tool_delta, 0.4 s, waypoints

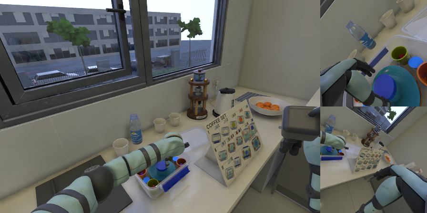R 185 182 151, 0 100 0, 38 0 93, 81, tips 13 -10 103, 18 89 104, 3 90 105. L -22 554 544, 0 100 2, 65 2 -76, 67, tips 12 1 104, 18 -79 105, 3 -79 106. Base. Camera 1395, -2 43 90, 100 5 0

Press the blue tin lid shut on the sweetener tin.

R500500500 L500500500500500500477t500487500i500512500m500512499 B500500500
